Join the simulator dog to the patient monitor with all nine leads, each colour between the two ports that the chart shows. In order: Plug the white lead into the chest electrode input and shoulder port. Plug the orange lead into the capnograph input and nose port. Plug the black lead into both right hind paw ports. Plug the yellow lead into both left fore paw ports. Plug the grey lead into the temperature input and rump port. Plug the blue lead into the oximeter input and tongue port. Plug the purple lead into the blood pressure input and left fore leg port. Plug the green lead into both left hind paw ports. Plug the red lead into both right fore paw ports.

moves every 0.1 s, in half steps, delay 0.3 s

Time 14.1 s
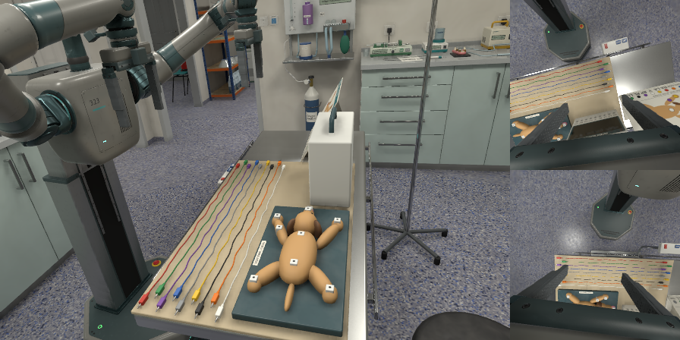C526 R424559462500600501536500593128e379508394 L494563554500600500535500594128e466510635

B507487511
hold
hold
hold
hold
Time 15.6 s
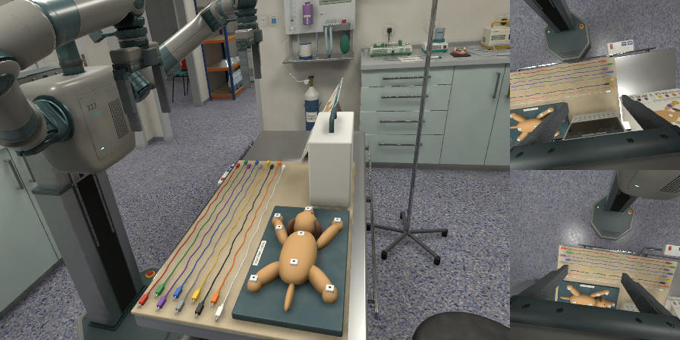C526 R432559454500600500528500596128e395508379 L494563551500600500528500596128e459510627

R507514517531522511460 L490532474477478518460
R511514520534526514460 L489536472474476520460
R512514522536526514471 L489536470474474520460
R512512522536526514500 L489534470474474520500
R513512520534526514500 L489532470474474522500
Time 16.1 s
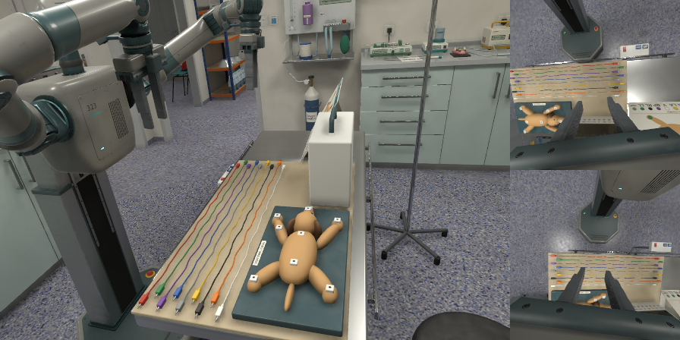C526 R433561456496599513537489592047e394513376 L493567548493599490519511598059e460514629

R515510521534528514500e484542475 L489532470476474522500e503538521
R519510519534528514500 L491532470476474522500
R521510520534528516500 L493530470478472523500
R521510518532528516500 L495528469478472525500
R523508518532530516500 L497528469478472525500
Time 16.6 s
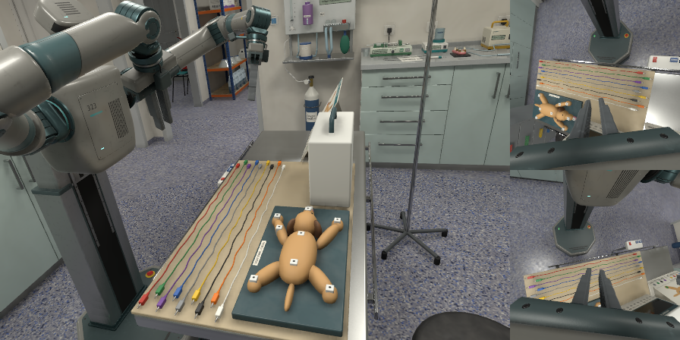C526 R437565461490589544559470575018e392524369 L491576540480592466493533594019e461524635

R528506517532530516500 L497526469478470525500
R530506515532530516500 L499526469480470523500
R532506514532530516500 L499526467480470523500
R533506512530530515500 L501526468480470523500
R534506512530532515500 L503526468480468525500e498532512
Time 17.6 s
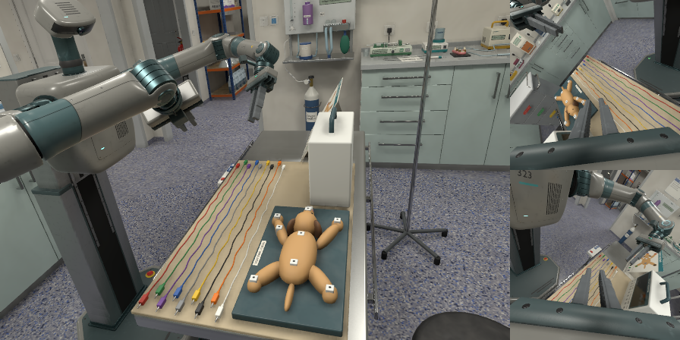C526 R452568468502556583592466521018e384543361 L492589526475566429439546564019e460540643

R548508504528534517500 L513524470484466524500
R548508502528534517500 L513524472485466526500
R549510498526534517500 L515524474485466526500
R551512497526534517500 L517524474487466526500
R554512495526534517500 L518524475487464526500
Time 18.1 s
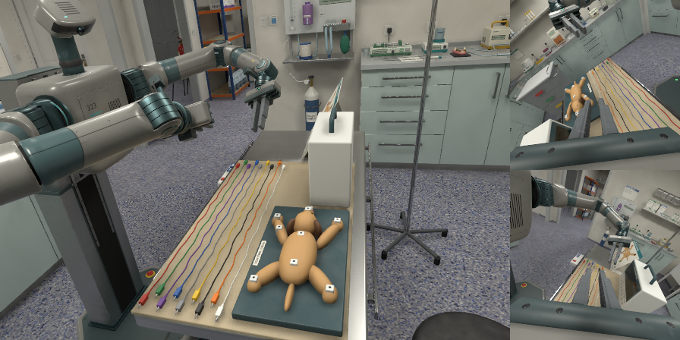C526 R463570469517538591597478491018e382550359 L495595519483552416417538540019e459547645

R554512493525534518500 L518524475487464526500
R554514491523536518500 L518526477487464526500
R552514491523536518500 L520524479489464527500
R553516489523536518500 L519526481489464527500
R553518485523534518500 L521524483489464527500
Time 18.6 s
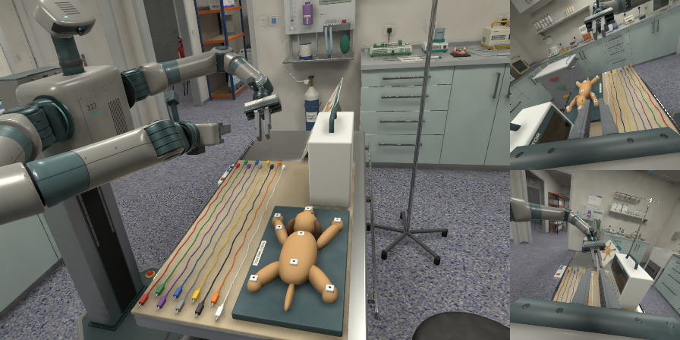C526 R475574468537525590593496463018e381556358 L499601513497541409403522513019e459553646

R554518481523534518500 L521526483491464527500
R552520480523536518500 L521526485491464527500
R548520478521536518500 L520526487491464527500
R547520475521536520500 L520526491494464525500
R547522475521534520500 L519526493494464525500
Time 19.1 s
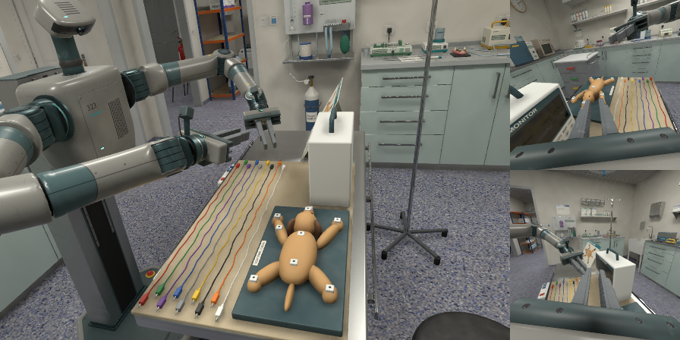C526 R488578465557516581579518441018e382559359 L504607509515535407401500484019e460557645

R545524473521534520500 L519526493496464526500
R543524471519536519500 L521528497495462528500
R542526469517536521500e527484511 L518528499498462526500e521494471
R538528468515536521500e530480513 L516528503500462526500e521494469
R534530467514536523500e530478513 L515528505500462526500
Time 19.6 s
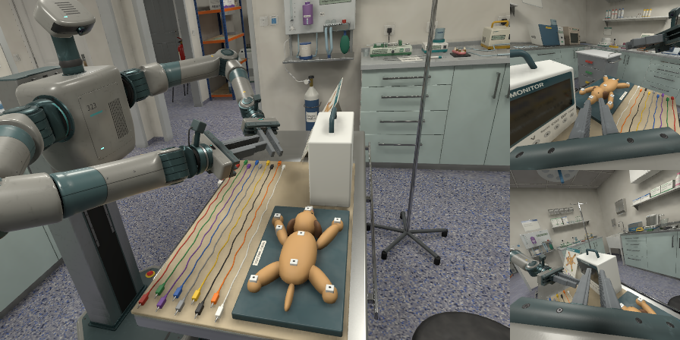C526 R499583460574514565556540427018e385558360 L509614506533535412412479458019e464557641

R532530465514538523500 L515528507502462527500
R529530462512538522500 L514530511504462525500
R524530464510536522500 L512526512504464523500
R515520474506524515500 L507516509504474515500
L501506504
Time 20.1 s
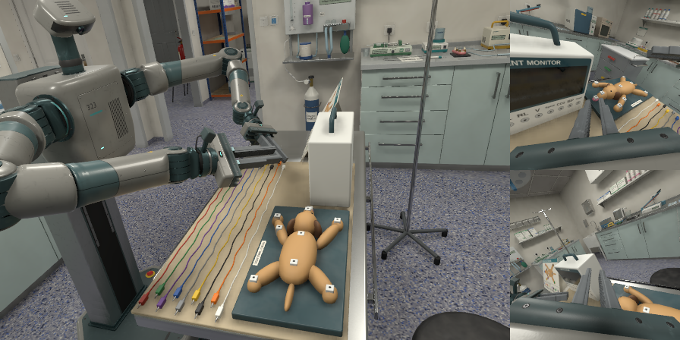C526 R508590452587521544526556422018e391554362 L514621507549543424434462435019e468555635

R498500498500504502500
R498498502
L498498502
hold
hold
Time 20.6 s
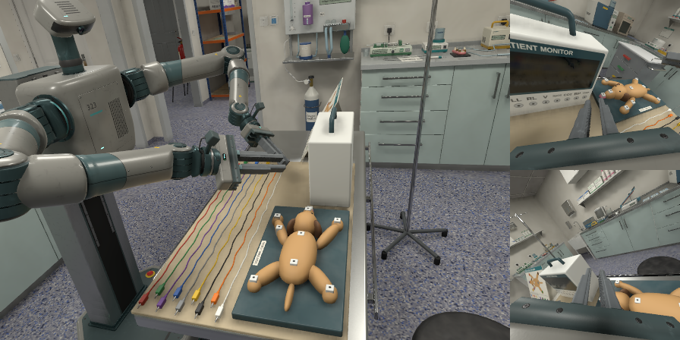C526 R510594448590528533510561421018e395551365 L515624509556549433448458426019e471554630

R498496502 L498496500
R496494501
L496496501
hold
L498498502
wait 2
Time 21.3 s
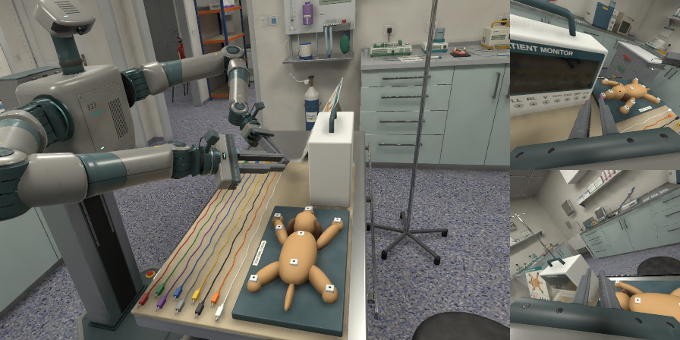C526 R510593448590528533510561421018e395550365 L515623509556549433447458426019e471553630

R503504492501508504500 L501502504501492504500
R507510481504516511500 L505506509502484511500
R511518471505526517500 L506512513506474515500
R510524463505534519500 L509516520507466519500
R507526459502538523500 L508516524511462520500e523472447
R503528458502540523500 L508514526511460520500e523466447
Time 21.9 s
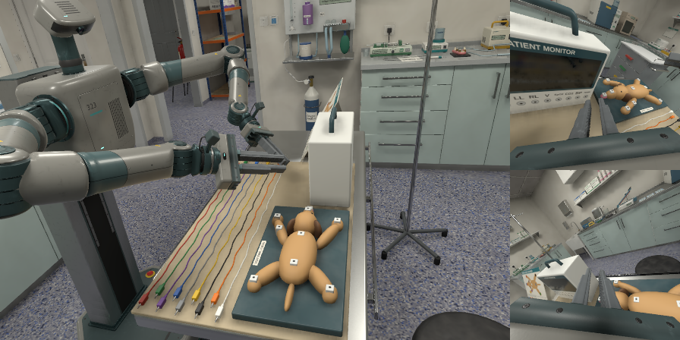C526 R511594447591530530506562421018e396549365 L515624509557551435452457424019e471553629

R499526457502540525500 L506512527511460518500
R495524459500540524500 L505510529511460516500
R489522458500538524500e539460535 L505510531514460514500
R485522459498540522500 L505508531514460514500
R480520460498540522500 L505504531514460513500
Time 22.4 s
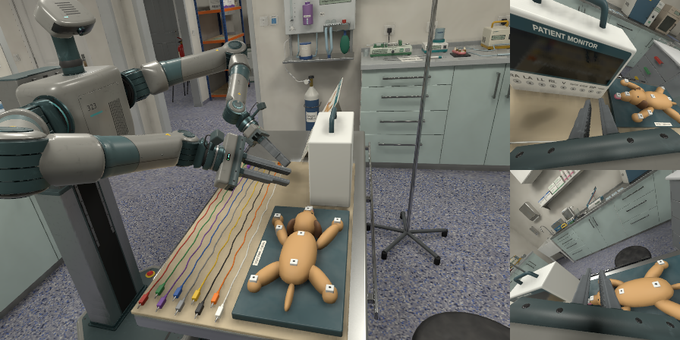C526 R513600439590542508477563425018e403543370 L517628514563562454478457412019e476547620

R474520461498540524500 L503502531512460510500
R470518462496540524500 L503500533512458510500
R466516464496540524500 L501500533514458511500
R463516467496540522500 L499496532515458509500
R459516467496540522500 L497496532515458507500e512484439
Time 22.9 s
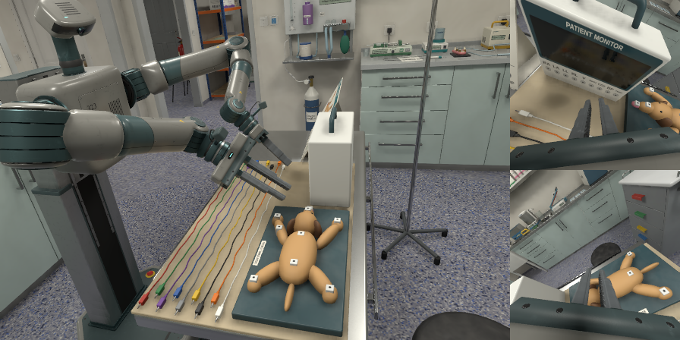C526 R510606428578559480442554439018e411536377 L519630521566573483514466407019e480542609

R455514468494540521500 L492494533513458506500
R452514470494540521500 L490494533513458506500
R450512471494540521500 L488494534515458507500
R446514473494540521500 L486494534515458507500
R444516474492540523500e533498534 L484494534515458505500
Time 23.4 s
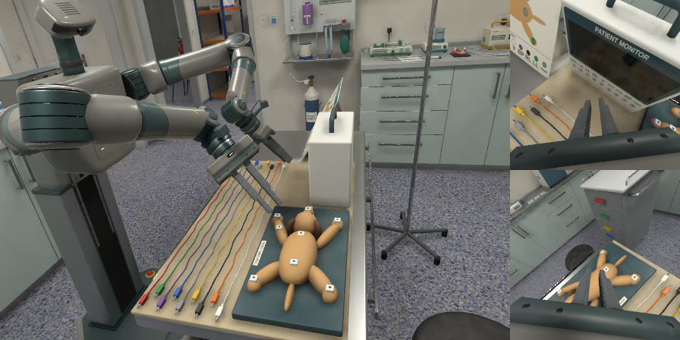C526 R502610420557570457418541459018e418532384 L519630529561578512546477414019e482539597

R442520474492540523500 L482494533515458505500
R441522476492540523500 L482496535515458505500
R439528476492540521500 L482500535515458505500
R438538473492538521500 L484504536514458502500
R438548473492538521500 L485512538514458502500
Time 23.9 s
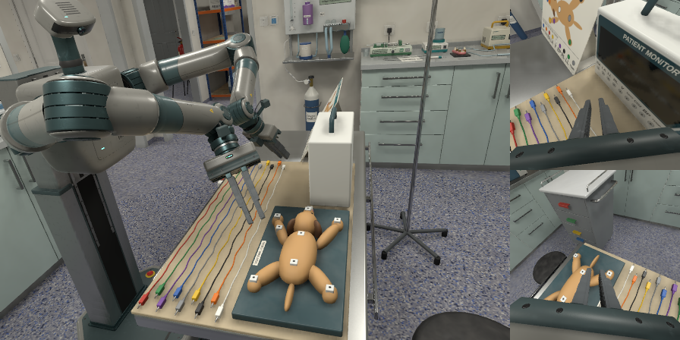C526 R490614414528575440404524485018e424531391 L516629536549578539572489432019e484539586

R438570469494538523500 L489522543514460502500
R441586468494534521500 L492534547512462502500e505536481
R447602463495528517500e517574505 L496550550510468502500
R456602462496520511500e512570502 L498562546506476501500
R471584469 L500562538504488501500
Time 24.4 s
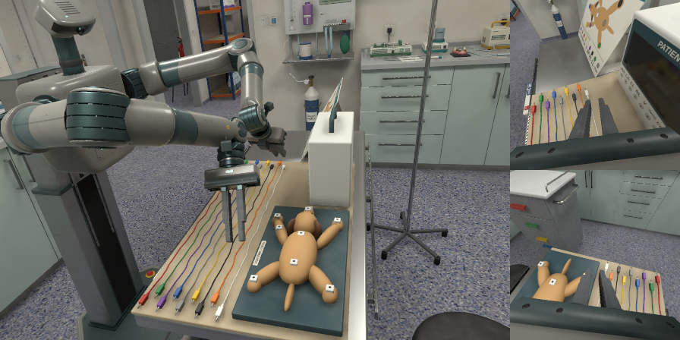C526 R477624407496573432401508514018e429539395 L513631544530574561591497458019e485543580

R484560477 L501554529
R492534485500498498500 L499536518
R495518491 L498522512500502500500
L497510506
hold
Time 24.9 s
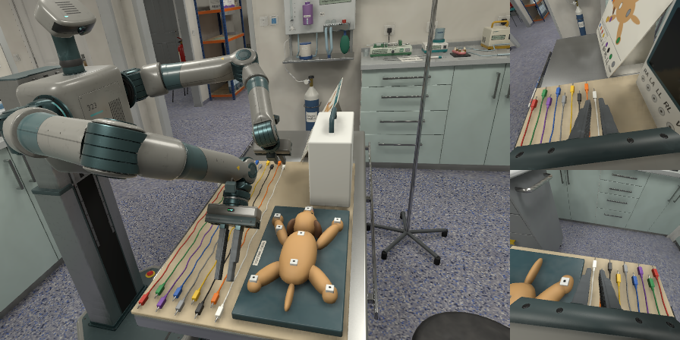C526 R469644400479570432404499528018e431553394 L513644554519571568596500473019e486552580

R500498500
hold
hold
R488512463 L510512534
R479526430 L520526564
R479536430 L519538566
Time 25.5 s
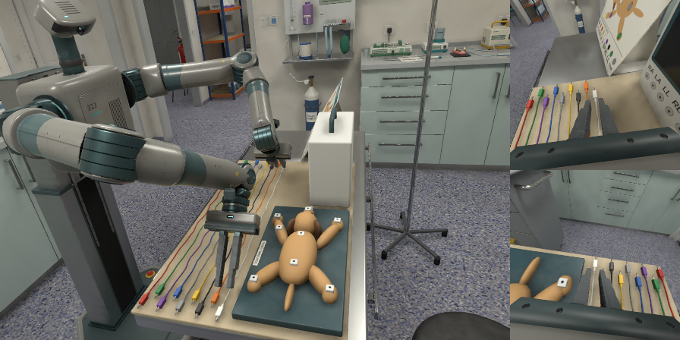C526 R469647398481571432404500527018e430554393 L513647555519570568596500473019e486554581

R489534460 L511534540
R494522485 L503522517
L501510506
hold
R498498502
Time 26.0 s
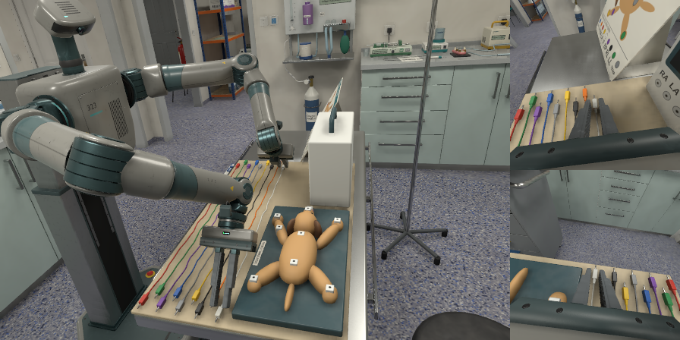C526 R466651389480571432404500528018e425557388 L516652564519571568596500473019e486557587

hold
R500498502500500500482 L498498500500500500481
hold
hold
hold
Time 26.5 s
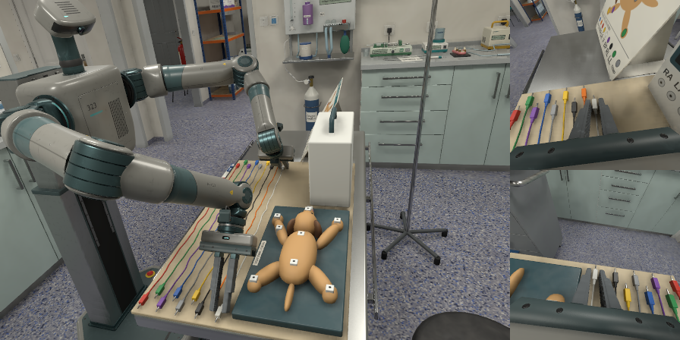C526 R466654387481571432404500527018e425558387 L516654565519570568596500473019e486558588

hold
hold
R499472506503502496500 L496476497498502500500
R500448510507504493500e488462490 L495456491498508500500e500466498
R502424514516508487500 L494440487500520500500e497452504
R501416516526512480500 L490440486500530500500
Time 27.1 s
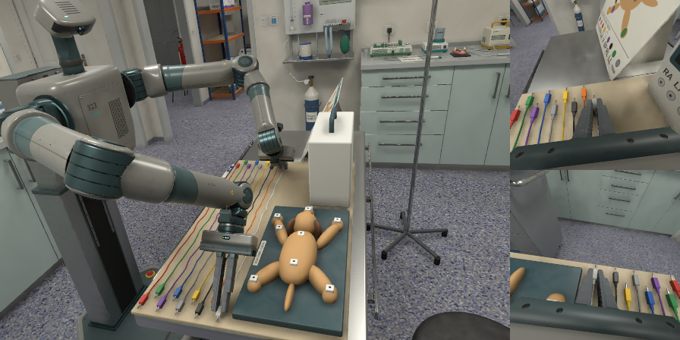C526 R466654387480571432404500527011e425558387 L516654565519570568596500473011e486558588

R501412516533516475500 L492440488502538500500
R503410517533518473500 L494440487500540500500
R509412520533516473500 L494440485500542500500
R514416525533516475500e441460464 L497442483500542500500
R525424535533516473500 L495444479500542500500
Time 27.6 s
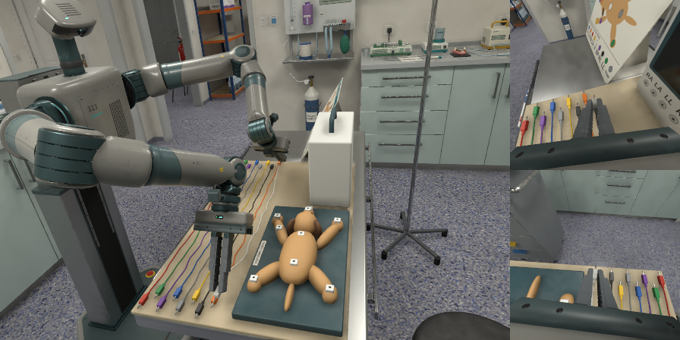C526 R467639390485581444406507534011e416547380 L515643562531571564590500457011e485549591

R536432541533516473500 L496448473500542500500
R549448549535516473500 L498456463500542500500
R556462552535516473500 L501466456500542500500
R564478555535516473500 L503480448500542500500
R565488558533516471500 L503492444500542498500
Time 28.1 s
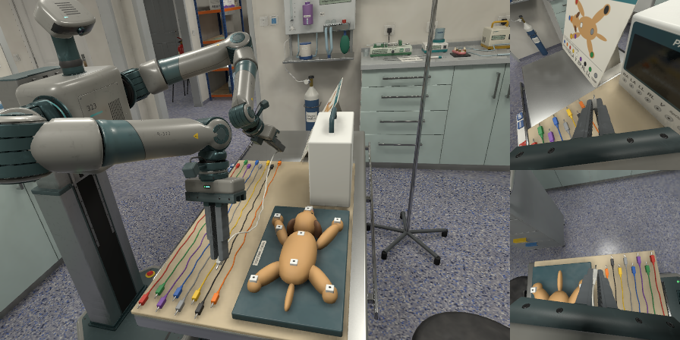C526 R471621397498595468414515549011e403539371 L515630558550571550571500430011e482538597

R567494558533516471500 L503504444500542500500
R567498558533516471500e503524496 L505512444500542500500e504516503
R568498556535516471500 L509518447500542500500e505532517
R568498556535516471500 L515520450498542500500e503536519
R567500558535516471500 L522522453498544500500e501540533
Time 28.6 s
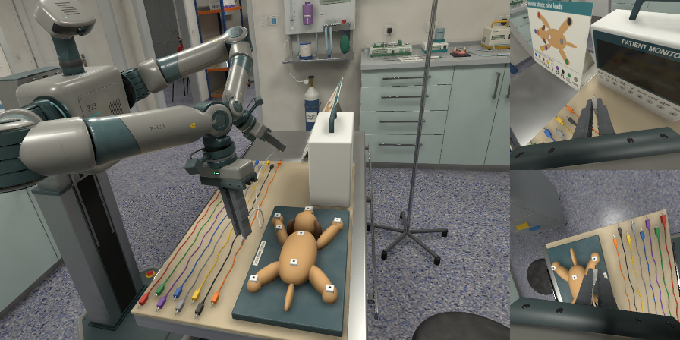C526 R485616409516599493424516563011e402542370 L516626546564570532545500410011e481534597

R567502558533516471500 L529522458498544500500e497542540
R565506558533516471500 L538522468500544498500e494538546
R564514555533516471500 L544524477498542498500e491530553
R557534546535516471500 L546526481498542500500e488534561
R549550537533516471500 L545530487498542500500e485542562
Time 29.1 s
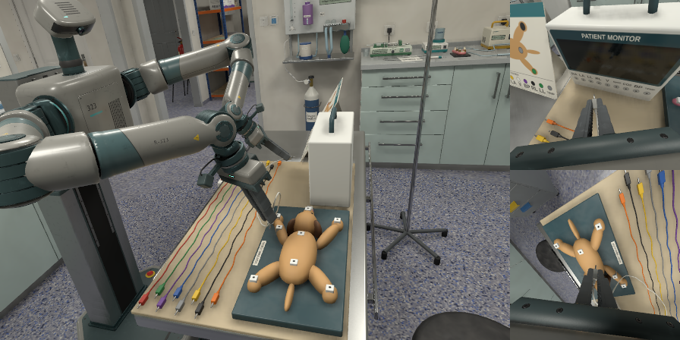C526 R501616421536592516436512576011e402548369 L520631535570571509513500401011e482541602

R540560529531514475500 L540534493498538500500e485540554
R534556524524512480500 L533536495498532500500e487536540
R527540519514508486500 L521532497e495524517
R518524513507504493500 L512522500500508500500e499518506
R509510508 Le503508496
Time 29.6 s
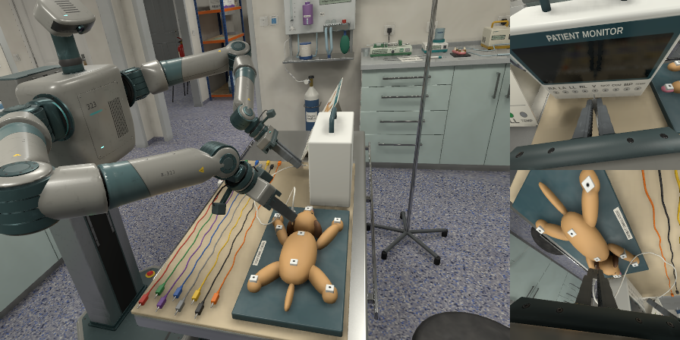C526 R513624431556576531448503585011e402561368 L530638530570571487481500402011e479548613

L500504500
hold
hold
hold
R496508499 L506498499
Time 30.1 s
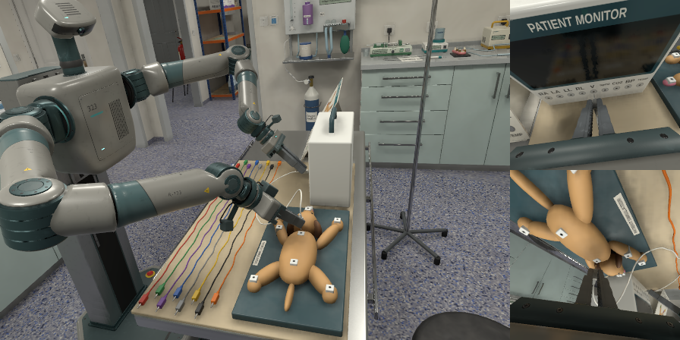C526 R518630434562571535451500587011e403567369 L534642530568571481473500404011e478552616

R494516501 L512498498
R494520501 L517498497
R496516499 L517498495
R498514500 L515496494
R498518500 L515496494
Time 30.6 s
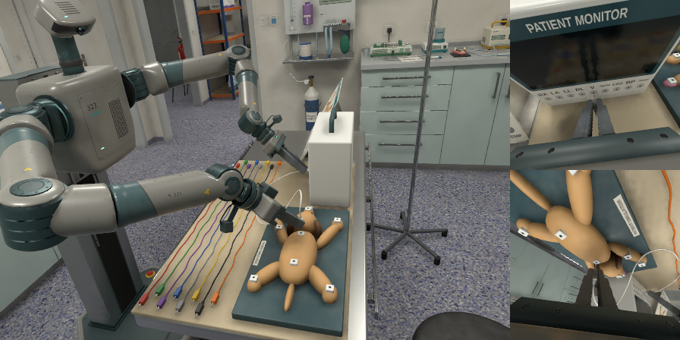C526 R518632434562571534451500587011e403568369 L535643530568571481473500404011e478552615

hold
R496516499
L504494499
hold
hold
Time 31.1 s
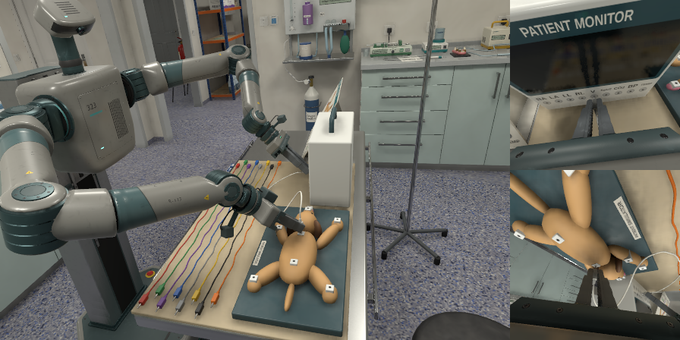C526 R518634434563570535451500587011e403570369 L538643529567571481473500404011e479552614

R496512499 L511496496
R498520502 L519496493
R498528500 L524496492
R498532500 L524496492499502496500
R498532500 L521498493
R498522500
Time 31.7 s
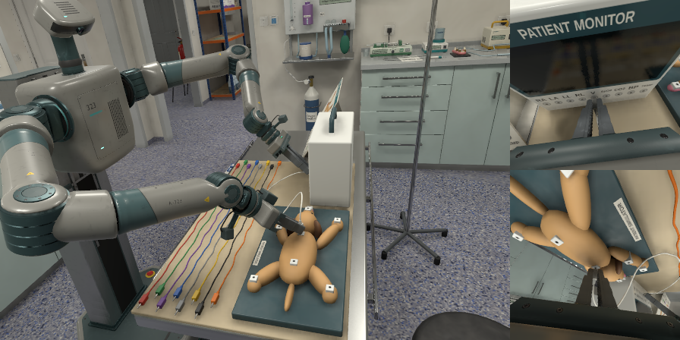C526 R518635434563570535451500587011e403571370 L538643529567572482473500404011e479551613

R498512502 L509496495
R498504502 L502496498
R498498500 L498496500
R498496500 L496496501
R498494500
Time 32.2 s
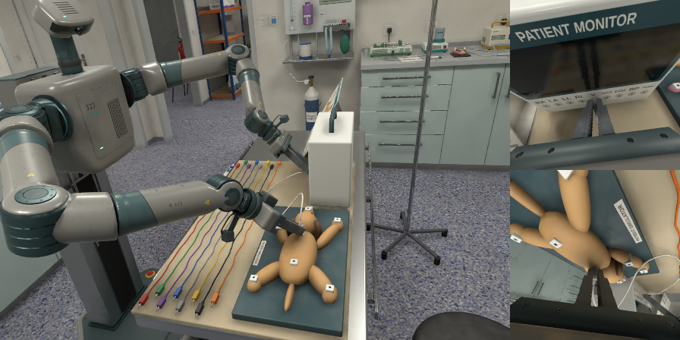C526 R518637434563570535451500587011e403572370 L539643528567572481473500404011e479551612

L496496499
hold
hold
R498494500500500498510 L496496499498500500510
R498494500500500498507 L496496499498500500507
hold
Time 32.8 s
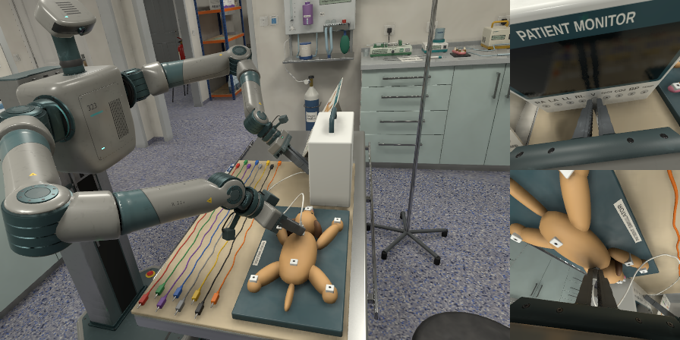C526 R518637434561571535451500587011e403571370 L539643528568571481473500404011e479552614

hold
R489490496498500502500 L491492505500498500500
R473472489495498503500 L476476508500496500500
R459452481488494508500 L462460512500488500500
R449436475479490517500e493434491 L453452512500474500500
